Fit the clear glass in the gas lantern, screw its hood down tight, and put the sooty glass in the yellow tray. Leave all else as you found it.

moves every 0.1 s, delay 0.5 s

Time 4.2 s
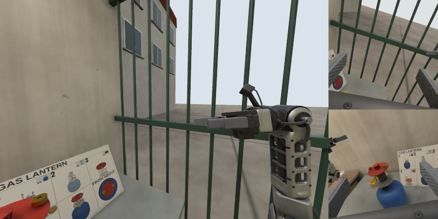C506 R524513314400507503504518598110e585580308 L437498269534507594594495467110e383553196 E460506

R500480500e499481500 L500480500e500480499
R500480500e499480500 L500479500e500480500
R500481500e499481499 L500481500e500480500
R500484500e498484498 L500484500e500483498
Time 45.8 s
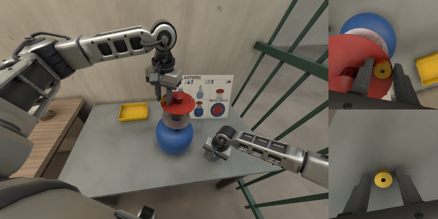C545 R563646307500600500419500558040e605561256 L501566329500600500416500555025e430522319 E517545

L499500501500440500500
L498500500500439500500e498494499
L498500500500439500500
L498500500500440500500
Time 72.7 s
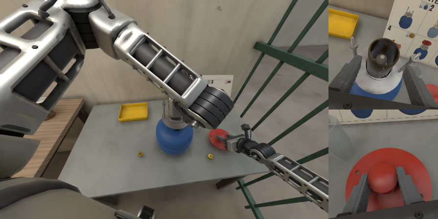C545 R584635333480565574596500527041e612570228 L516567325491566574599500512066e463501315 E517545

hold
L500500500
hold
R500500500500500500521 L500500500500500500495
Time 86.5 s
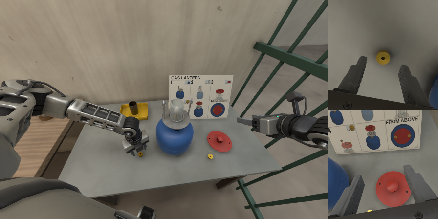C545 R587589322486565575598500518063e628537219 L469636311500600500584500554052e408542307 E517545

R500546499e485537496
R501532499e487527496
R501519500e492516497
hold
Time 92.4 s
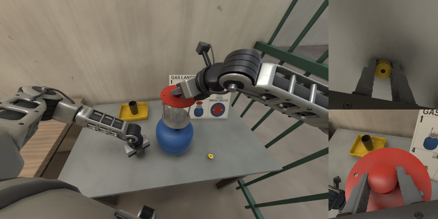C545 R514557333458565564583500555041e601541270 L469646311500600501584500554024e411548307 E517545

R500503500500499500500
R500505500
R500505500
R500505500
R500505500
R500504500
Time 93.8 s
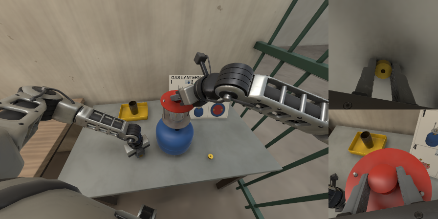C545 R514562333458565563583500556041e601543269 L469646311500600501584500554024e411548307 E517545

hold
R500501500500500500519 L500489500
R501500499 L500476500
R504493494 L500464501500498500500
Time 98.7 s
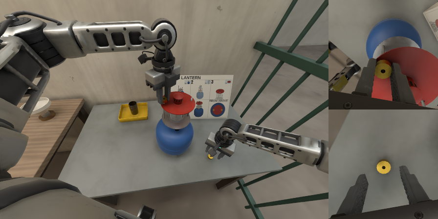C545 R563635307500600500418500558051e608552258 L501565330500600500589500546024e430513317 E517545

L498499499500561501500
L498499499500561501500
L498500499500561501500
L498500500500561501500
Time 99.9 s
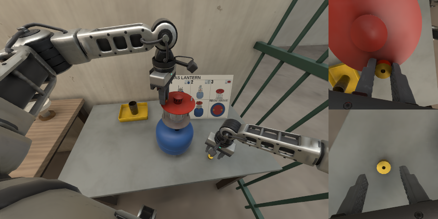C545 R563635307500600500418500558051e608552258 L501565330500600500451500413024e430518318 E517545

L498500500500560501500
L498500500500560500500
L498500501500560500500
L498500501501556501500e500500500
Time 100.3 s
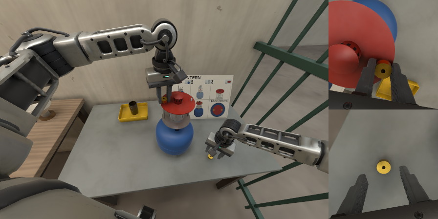C545 R563635307500600500418500558051e608552258 L501566329501600500400501495024e430520318 E517545

L498500500501536500500
hold
L499499500500502501500
hold
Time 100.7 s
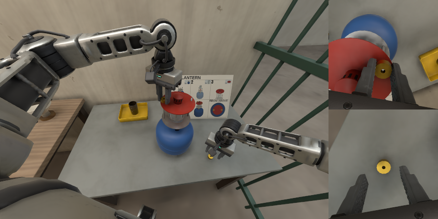C545 R563635307500600500418500558051e608552258 L501566329501600500425501566024e430521318 E517545

hold
L499500500500475500510
L499500500500450500509
L499500500500440500500
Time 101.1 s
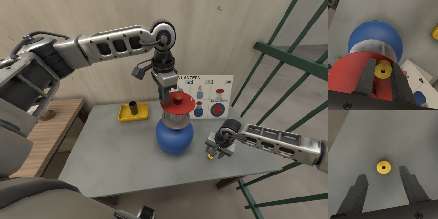C545 R563636307500600500418500558051e608552258 L501566330501600500460500592024e430521318 E517545

L500499500500440500500e501495500
L501499500500440500500
L501500500500439500500
L500501500499439500500
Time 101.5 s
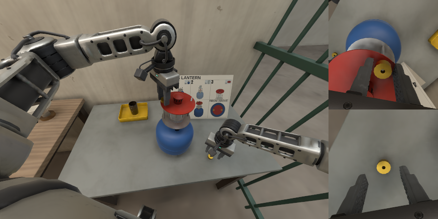C545 R564635307500600500418500558051e608552258 L501566330501600500431500572033e430521318 E517545

L500500501500440500500e499494499
L499500501500440500500
L500499500500440500500
L500499500500440500500
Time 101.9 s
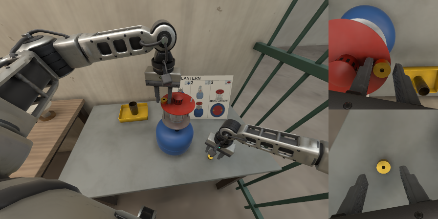C545 R564636307500600500418500558051e608552258 L501566330500600500400500503033e430520318 E517545

L500500500500440500500
L500500500500439500500
L500500500500439500500e499494499
L500500500500440500500
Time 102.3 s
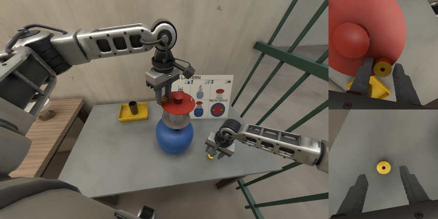C545 R563635307500600500418500558051e608552258 L501566330500600500435500424033e430518318 E517545

L500500500500440500500
L500500500500440500500
L500500500500440500500
L500500500500440500500
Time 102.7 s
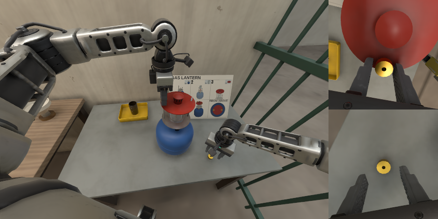C545 R564635307500600500418500558051e608552258 L501565330500600500530500405033e430516318 E517545

L500500500500440500500
L500500499500440500500e501493499
L500500499500439500500
L500499500500439500500
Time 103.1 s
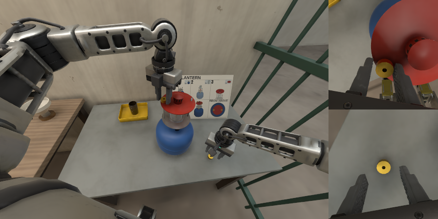C545 R564635307500600500418500558051e608552258 L501565330500600500588500453033e430515318 E517545

L500500501500448500489
L500500501500490500500
L500500500500534500500
L500500499500556501494
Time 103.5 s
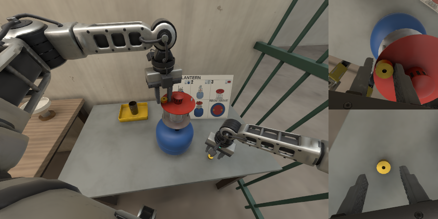C545 R564635307500600500418500558051e608552258 L501565330500600500587500550033e430513317 E517545

L499500499500560501500e502503501
L499500499500561500500
L499500498500561500500
L498500498500561501500
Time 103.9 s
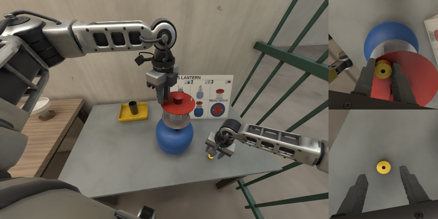C545 R563635307500600500418500558051e608552258 L501565330501600500576499565025e429513317 E517545

L498500498500561501500e499501500
L498500498500561501500
L497500499500561501500
L497500499500561501500
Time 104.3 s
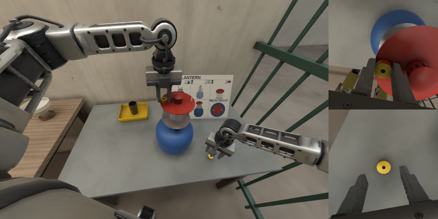C545 R563635307500600500418500558051e608552258 L501565330500600500600500493025e430514317 E517545

L497500499500561501500
L497500500500561501500
L497500500500561501500
L497500500501561501500e500500500
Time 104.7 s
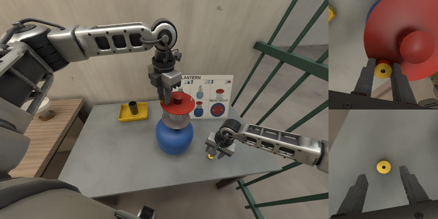C545 R563635307500600500418500558051e608552258 L501566330501600501558500418025e430516318 E517545

L497500501501561501500
L497500501501561501500
L497500501500561501500
L497500501500560501500
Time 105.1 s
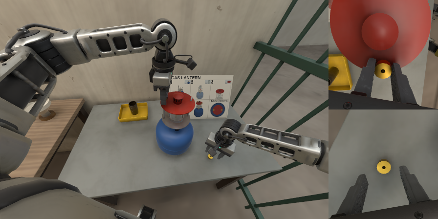C545 R563635307500600500418500558051e608552258 L502566330501600500472500404025e430518318 E517545

L498500502501560500500
L498500502501561500500
L498500502501561500500e501499500
L499500501500561500500
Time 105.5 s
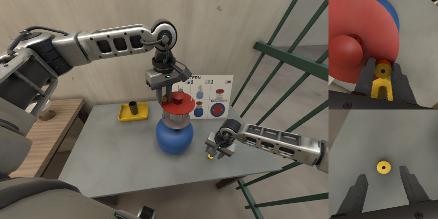C545 R563636307500600500418500558051e608552258 L501566329500600500404500473025e430519318 E517545

L499500501500557500500
L499500501501536500500
hold
L500500501500502500500
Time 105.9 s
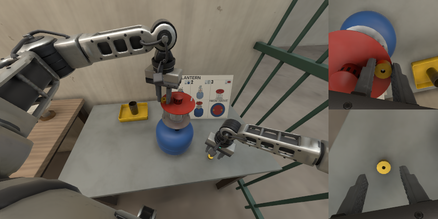C545 R563636307500600500418500558051e608552258 L501566329500600500418500557025e430521318 E517545

hold
hold
L500500501500475500510
L500500501500450500507
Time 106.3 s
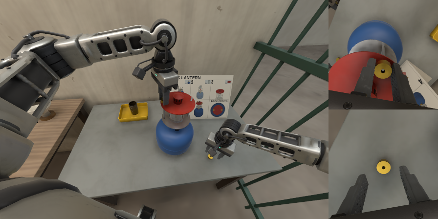C545 R563635307500600500418500558051e608552258 L501566330500600500460500591025e430521318 E517545

L500500500500440500500
L500500499500440500500
L500500499500440500500e498493499
L500500500500440500500
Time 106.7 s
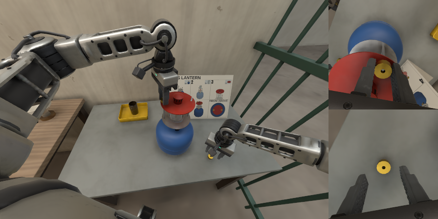C545 R564635307500600500418500558051e608552258 L501566330500600500457500590031e430521319 E517545

L500500500500440500500
L500500500500440500500
L500500500500440500500
L500500500500439500500
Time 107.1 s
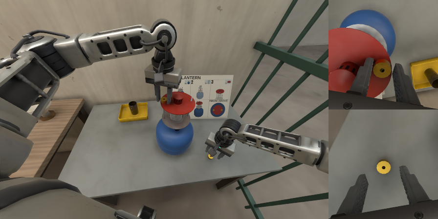C545 R564635307500600500418500558051e608552258 L501566330500600500401500513032e430520318 E517545

L500500500500439500500
L500500500500440500500
L500500500500440500500e499494499
L500500500500440500500
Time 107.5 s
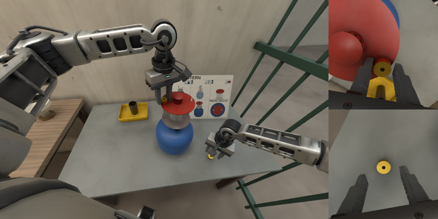C545 R564635307500600500418500558051e608552258 L501566330500600500420500440032e430519318 E517545

L500500500500440500500
L500500500500440500500
L500500500501439500500
L500500500501439500500
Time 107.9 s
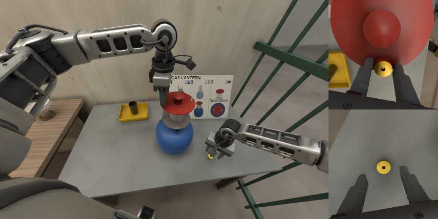C545 R563635307500600500418500558051e608552258 L501566330500600500508500400032e430517318 E517545

L500500500500440500500e500493499
L500500500500440500500
L500499500500440500500
L500500500500440500500
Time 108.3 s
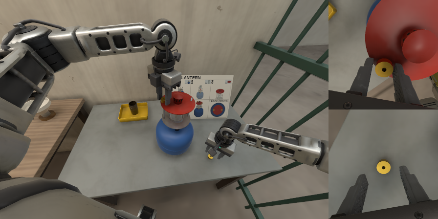C545 R563635307500600500418500558051e608552258 L501566330500600500576500435032e430516318 E517545

L500500500500440500500
L500500500500448500489
L500500500500489500500
L499500499500534500500
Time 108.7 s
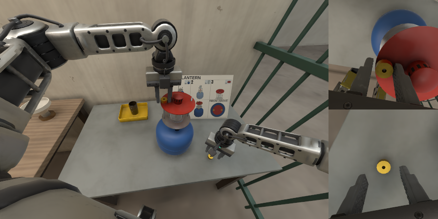C545 R564635307500600500419500558051e608552258 L501566330500600500598500518032e430514318 E517545

L499500499500556500500e499502500
L499500499500561500496
L499500499500561500500
L499500499500561501500
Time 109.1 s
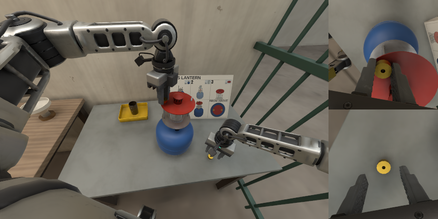C545 R563635307500600500418500558051e608552258 L501566330500600500563500578024e430513317 E517545

L498500498500562501500
L498500498500562501500
L498500499500561501500e499501500
L497500499500561501500
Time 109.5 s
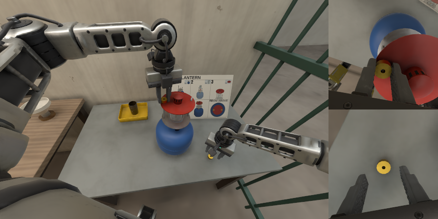C545 R563635307500600500418500558051e608552258 L501566330500600500599500516024e430514317 E517545

L497500499500561501500
L497500499500561501500
L497500500500561501500
L497500500500561501500
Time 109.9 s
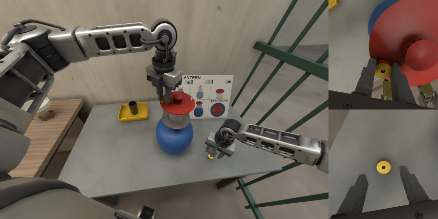C545 R563635307500600500418500558051e608552258 L501566330501600501574500433024e430516318 E517545

L497500500500561501500
L497500501501561501500e500500500
L497500501501561501500
L497500501501561501500
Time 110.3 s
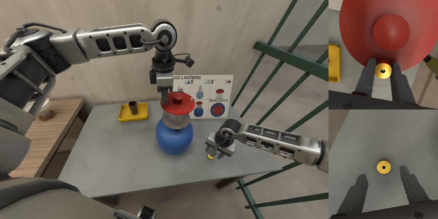C545 R563636307500600500418500558051e608552258 L501566330501600500494500400024e430517318 E517545

L497500501501561501500
L498500501500561500500
L498500501500561500500
L498500501501561500500
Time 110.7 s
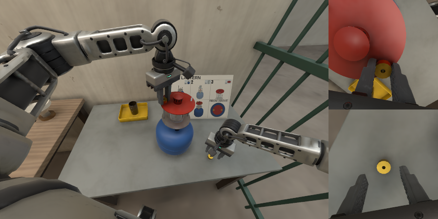C545 R563635307500600500418500558051e608552258 L501566329501600500419500442024e430519318 E517545

L499500501501562500500e500501500
L499500501500557500500
L499500501500535500500
L499500501500513500500
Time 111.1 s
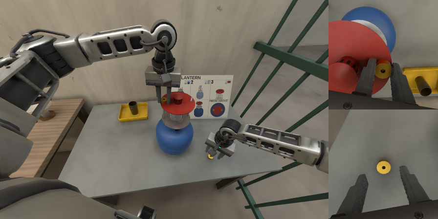C545 R563636307500600500418500558051e608552258 L501566329500600500407501537024e430521318 E517545

hold
hold
L500500501500475500510
L500500501500450500508
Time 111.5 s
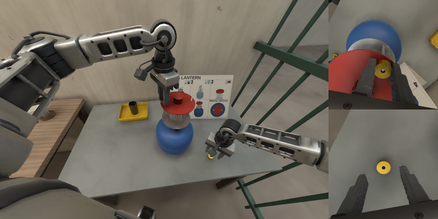C545 R563635307500600500418500558051e608552258 L501566330500600500458500591024e430521318 E517545

L500500500500440500500e501496500
L500500499500440500500
L500500500500440500500
L500500500500440500500
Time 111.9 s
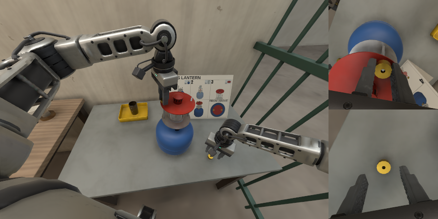C545 R563635307500600500418500558051e608552258 L501566330500600500448500585034e430521318 E517545

L500500500500440500500e499494499
L500500500500440500500
L500499500500439500500
L500500500500439500500
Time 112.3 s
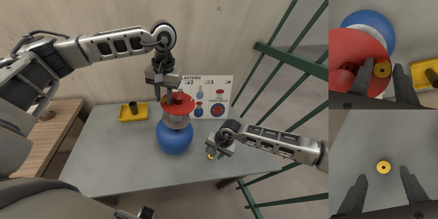C545 R564636307500600500419500558051e608552258 L501566330500600500403500525032e430521318 E517545

L500500500500440500500
L500500500500440499500
L500500500500440499500
L500500500500440500500e499493499
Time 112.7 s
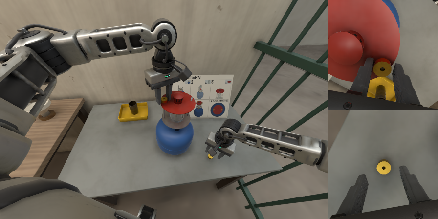C545 R563635307500600500418500558051e608552258 L501565330500600500427500431032e430518318 E517545

L500500500500440500500
L500500500500440500500
L500500500500439500500
L500500500500439500500
